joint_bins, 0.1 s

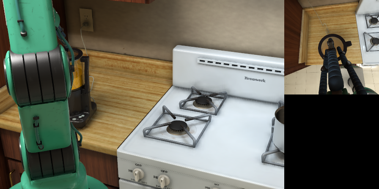R joints -39 -22 36 108 -48 27 38, 584 325 343, 67 11 -73, 51 -79 34, 40. Torso joints 152. Camera -716 -611 909, 81 38 -45, 41 -91 -3

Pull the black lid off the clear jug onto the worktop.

129 129 131 126 125 126 131 81 128
